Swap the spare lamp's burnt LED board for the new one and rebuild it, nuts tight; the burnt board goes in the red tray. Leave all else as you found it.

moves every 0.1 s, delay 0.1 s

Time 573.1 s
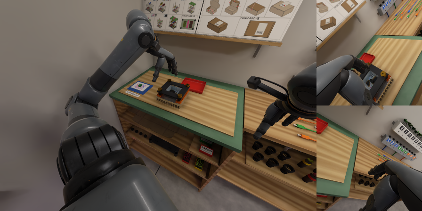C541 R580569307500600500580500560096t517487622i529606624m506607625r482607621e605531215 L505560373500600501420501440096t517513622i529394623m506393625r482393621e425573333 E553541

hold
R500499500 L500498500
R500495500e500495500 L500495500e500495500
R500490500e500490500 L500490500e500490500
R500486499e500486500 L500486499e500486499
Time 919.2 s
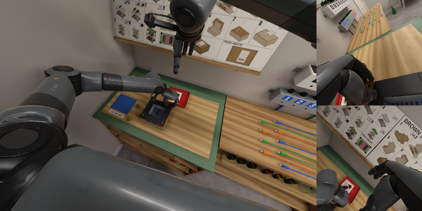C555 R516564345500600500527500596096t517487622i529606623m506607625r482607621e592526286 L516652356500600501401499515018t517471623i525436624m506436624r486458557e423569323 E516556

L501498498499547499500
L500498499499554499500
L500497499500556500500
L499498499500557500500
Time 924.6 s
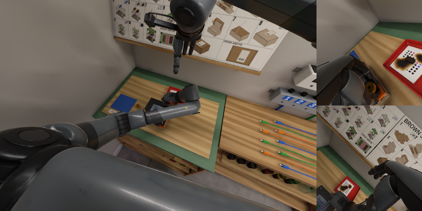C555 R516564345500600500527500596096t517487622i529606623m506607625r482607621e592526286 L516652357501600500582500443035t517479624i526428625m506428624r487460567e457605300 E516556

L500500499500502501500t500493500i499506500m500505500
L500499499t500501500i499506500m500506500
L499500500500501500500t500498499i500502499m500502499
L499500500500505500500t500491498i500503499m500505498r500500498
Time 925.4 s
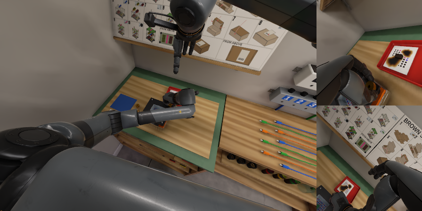C555 R516563345499600500527500596096t517487622i529606623m506607625r482607621e592526286 L516652356499600500545500411020t518472623i525436624m506436625r487460564e439604303 E516556

L500499500500559500500t500489498i500504499r500500497
L500499500500558500500t500487497i500505499m500507498r500500497e451468512
L499499501499559499500t500485496m500507497
L499499501499558499500i500505499m500508497r500499497
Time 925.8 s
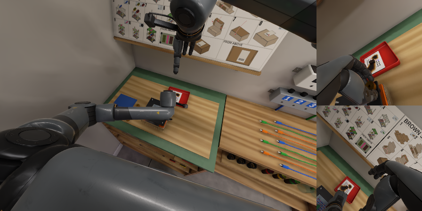C555 R516564345499600500527500596096t517487622i529606623m506607625r482607621e592526286 L516652356498600500459499409019t518472624i525437624m506437625r487460560e419590309 E516556

L500499501499553499500t500485495
L500499500499548499500e498452526
L501499500499543499500r500499499
L501499499499536499500
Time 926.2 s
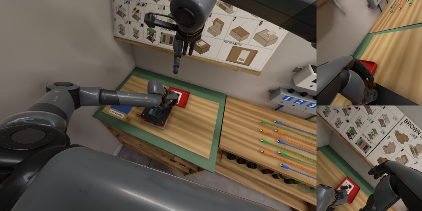C555 R516564345500600500527500596096t517487622i529606623m506607625r482607621e592526286 L517652356499600500407499464018t518471623i525436624m506437625r487459557e417571319 E516556

L501498499500533500500
L502498498500534500500
L502498498499536499500
L502497498499539499500
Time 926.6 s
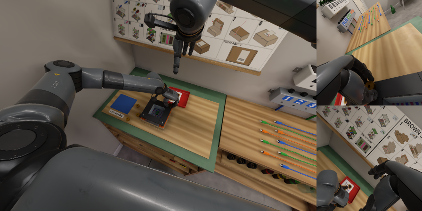C555 R516564345500600500527500596096t517487622i529606623m506607625r482607621e592526286 L516652356499600501401499515018t518472623i525437624m506437624r487458557e425566324 E516556

L501497498499547500500
L501497499499555500500
L500497499499558500500e560505506
L500497500499558500500
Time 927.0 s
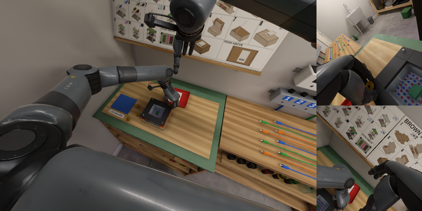C555 R516564345500600500527500596096t517487622i529606623m506607625r482607621e592526286 L516652356500600501437500578018t518472623i525437624m506437625r487458557e444571326 E516556

L500499501500558501500
L500499500500552501500
L500498500500529501500
L500499499500509501500
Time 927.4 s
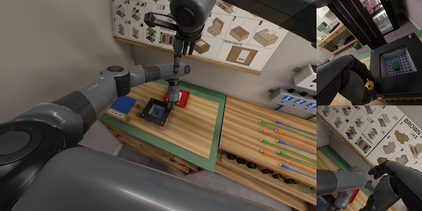C555 R516564345500600500527500596096t517487622i529606623m506607625r482607621e592526286 L515652356501600500505500600018t518472623i525437624m506437625r487458557e463571324 E516556

Lt499486496i500506498m500507497r500499500
hold
Lt499490498i500503499m500505498
Lt501498500i500501500m500501500r500501500
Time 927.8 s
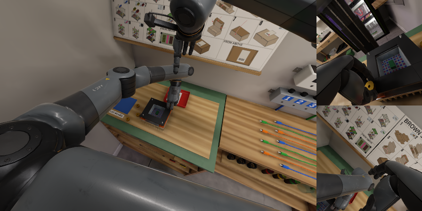C555 R516564345500600500527500596096t517487622i529606623m506607625r482607621e592526286 L516652356500600500513500599018t517472623i525437624m506437625r486457557e466571323 E516556

Lt501500500i500499500m500499500
L500499500500499500500t501501500i500498500m500498500
L500499500500491500500t500501499i500497500e492496503
L500498499501470500500t500502499i500497500m500498499
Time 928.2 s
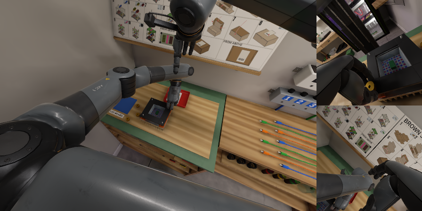C555 R516564345499600500527500596096t517487622i529606623m506607625r482607621e592526286 L516652356500600500510500599023t518474624i525435624m506435625r487458557e465570324 E516556

L500496498501452500500t500505500i501494501m500493500r500501502
L500496497500445500500t499506500i501494500m500493500r500501505e438498505
L501497497499445500500t499503500r500501507e440494499
L502499497500445499500t499500500i500498500
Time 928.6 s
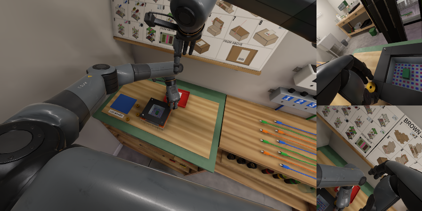C555 R516564345499600500527500596096t517487622i529606623m506607625r482607621e592526286 L516651356499600501443499582034t517480623i526429624m506428625r487459560e441569326 E516556

L503500498500447499500r500500505
L502501499500452500500e462486494
L500501500501458500500r500500502
R501500500 L500501501501463499500
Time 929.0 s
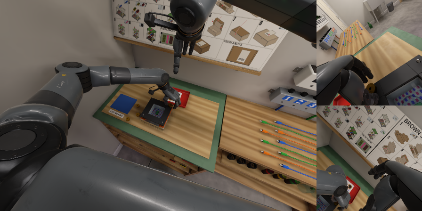C555 R516564345499600500527500596096t517487622i529606623m506607625r482607621e592526286 L517651356498600500402498521035t517479623i526428625m506427625r487459566e424564324 E516556

L501501501500467499500e481508490
R500500500 L501500501500467499500
L500499502501464499500
L500499502501458500500
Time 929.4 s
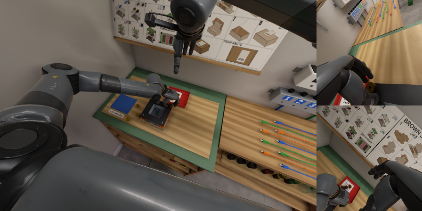C555 R516564345499600500527500596096t517487622i529606623m506607625r482607621e592526286 L517651356499600499405499469035t517479623i526428625m506427625r487460566e416571319 E516556

L500500502502451500500
L500500502502446500500
L500500500502444500500
L500501499502443500500
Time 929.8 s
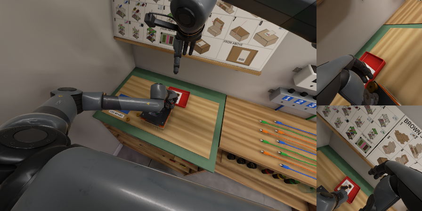C555 R516564345500600500527500596096t517487622i529606623m506607625r482607621e592526286 L517651357500600499451499413035t517479623i526428625m506427625r487460566e420591309 E516556

R500500500 L500501499501443500500e545533489
L500501500501443501500
L500501500501443502500
L500502501500443501500e560513490
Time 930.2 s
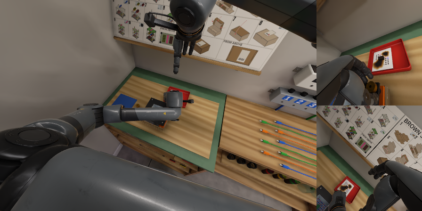C555 R516564345500600500527500596096t517487622i529606623m506607625r482607621e592526286 L516651356501600500524500403035t517479623i526428625m506427625r487460566e435601306 E516556

L500502501500447501500e554502495
L500501500500467502500
hold
hold
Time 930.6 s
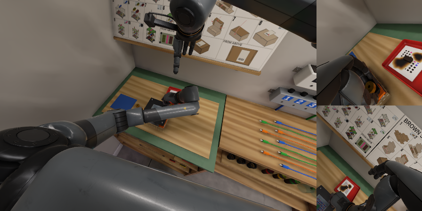C555 R516564345499600500527500596096t517487622i529606623m506607625r482607621e591526286 L516653357500600500582500443035t517479623i526428625m506427625r487460566e456604302 E516556

L499500500500500500500
hold
Lt500498500i500503500m500503500
L500500500500501500500t500492500i499508500m500508500
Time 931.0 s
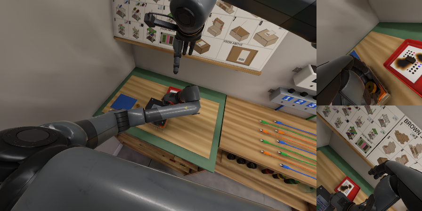C555 R516564345500600500527500596096t517487622i529606623m506607625r482607621e592526286 L516653357500600500582500443035t517479623i526428625m506427625r487460566e457604303 E516556

Lt500497500i500501500m500501500
L499499500500501500500t501487497i500506498m500506498r500500498
L498499500500501500500t502477493i499510497m500510496r500500497
L498500500500502500500t503469488i499515495m500514494r500500497
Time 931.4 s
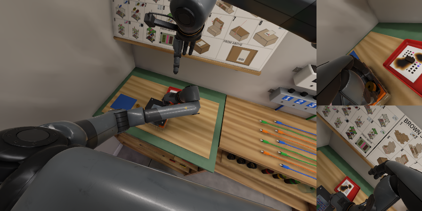C555 R516564345499600500527500596096t517487622i529606623m506607625r482607621e592526286 L516652357500600500582500442025t517474623i525433624m506432624r487459566e456604303 E516556

L498500501500504500500t503471489i499511497r500500497
L497501500500519500500t503470488i499512496m500512495r500500497
L495501498500533499500r500500497e461497507
L496501498500531500500r500500497e463494507
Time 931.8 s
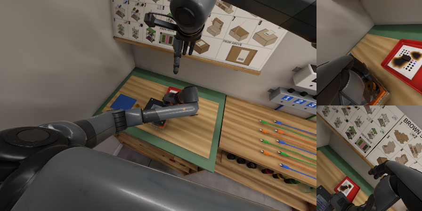C555 R516564345499600500527500596096t517487622i529606623m506607625r482607621e592526286 L516653356500600500568500427017t517470623i525437623m506436623r487459561e447603304 E516556

L496501499500523501500i499513496m500512496
L497501499500519500500r500499497
L497501499500518500500
L498500500499518500500
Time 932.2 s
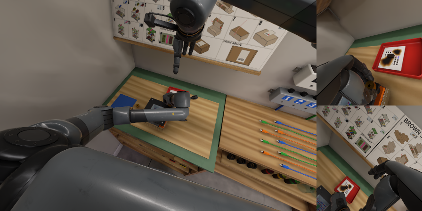C555 R516564345499600500527500596096t517487622i529606623m506607625r482607621e592526286 L516652356501600501538500408017t518470622i525436624m506436623r487459558e438601306 E516556

L498500501499521500500r500499499
L498500501500534500500e468483508
L498500501500545500500
L498500502500539500500
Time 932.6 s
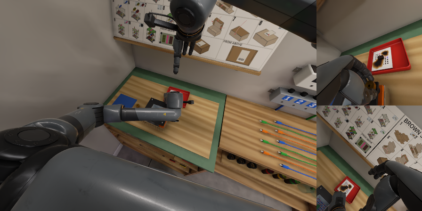C555 R516564345499600500527500596096t517487622i529606623m506607625r482607621e592526286 L516652356500600500496500400017t517470623i525436624m506436623r486458557e425594309 E516556

L498499502500526500500
R501500500 L499499503500520500500
R501500500 L500499503500519500500e488485506
L499499503500518499500
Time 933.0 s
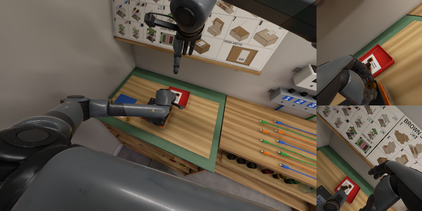C555 R516563345499600500527500596096t517487622i529606623m506607625r482607621e592526286 L516652356500600500456500410017t517470623i525437624m506436623r486458556e419589310 E516556

L499499504500520499500
L499499504500532500500
L498499505500542500500e493460519
L497500505500539500500e501457522
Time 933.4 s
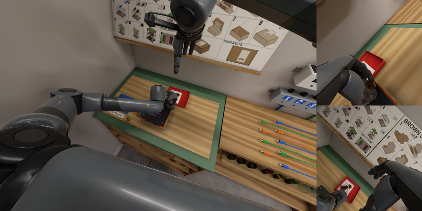C555 R516563345500600500527500596096t517487622i529606623m506607625r482607621e592526286 L516652356500600500424500435017t517470623i525437624m506436623r486458556e415578315 E516556

L497500504500533500500
L497500504500526500500
L496500503500522500500
R499500501 L496501503500521500500
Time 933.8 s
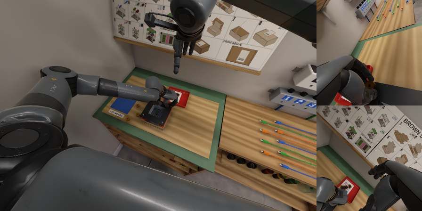C555 R516564345500600500527500596096t517487622i529606623m506607625r482607621e592526286 L516652357500600500403500477017t518470623i525436624m506436624r486458556e419563323 E516556

L496502502500520501500t501472489m500513494
L496502501500520501500
L496502500500521500500
L496502500500523500500
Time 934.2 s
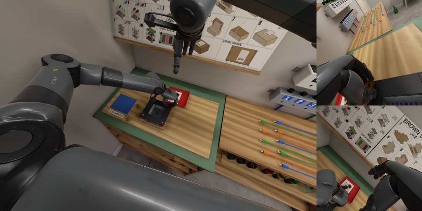C555 R516563345499600500527500596096t517487622i529606623m506607625r482607621e592526286 L515652357500600500400500507017t517469622i525435624m506435624r486458556e423561325 E516556

L497502499499526501500
L499501499499533501500
L500500499500539500500e533510506
L501499499500543500500
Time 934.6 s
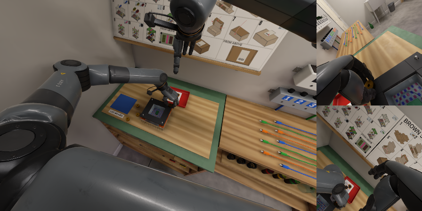C555 R516564345500600500527500596096t517487622i529606623m506607625r482607621e592526286 L515652356500600500413500549017t515469622i525436624m506434624r486458556e432567326 E516556

L501498499500545500500
L501498499500545500500
L502498498500546501500e553500498
L501498498500547501500
